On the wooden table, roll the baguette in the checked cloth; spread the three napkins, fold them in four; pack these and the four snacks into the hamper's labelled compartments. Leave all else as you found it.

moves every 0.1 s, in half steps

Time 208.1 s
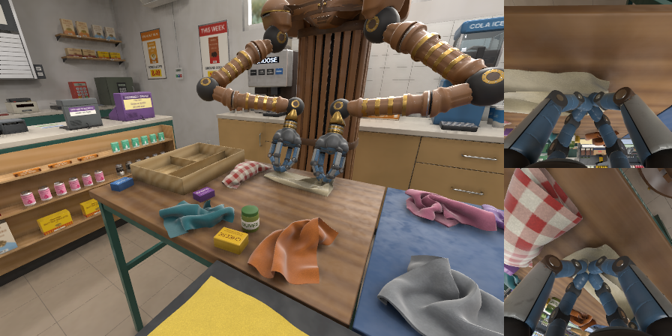C521 R528592481475589462583500445008t500485676i513500675m500513675r488500675e447510533 L568592452474589461594533513007t500514676i504501670m502488674r488499675e675509429

R499496502501500498500
R499496502501500498500 L501496503502500501500
R500496504503500499500t500500501i500500501m500501501r499500501 Lt500494497i501499501m498508496r509501495
R501496503503500499500t500495502i506500503m500506503r493500503 L501496503501500498500t500502501i511499506m498498501r498501501
R501496503503500499500t500493503i509500504m500510504r489500504 L503496503t500509503i519499509m498490504r490500504
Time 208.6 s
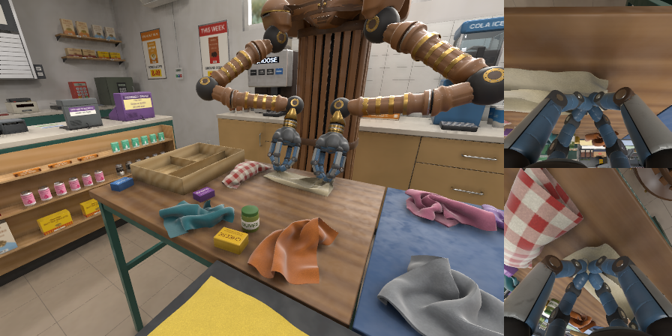C521 R528591481476590464583500445011t500484677i514500676m500514676r487500676e447509533 L568591452475589462594532513008t500515676i505501671m502487675r487500675e675509429

R499496502503500497500t500494502m500508503r491500503 L503496503r490500504
R499494504t500494501i508500502m500508502r492500502e494490498 L503496503503500499500t500509502i514499505m499489503r488500503
R500494506503500499500t500498500i503500501m500503501r497500501 L504496506t500503500i505499501m500495501r495500501
R503496508506500496500t500495500i505500500m500505500r495500500 L509494510509500495500t500505500i506500501m500494501r494500500
R506496513512500492500t500498500i502500500m500502500r498500500 L514494514515500489500t500502500i503500500m500498500r498500500
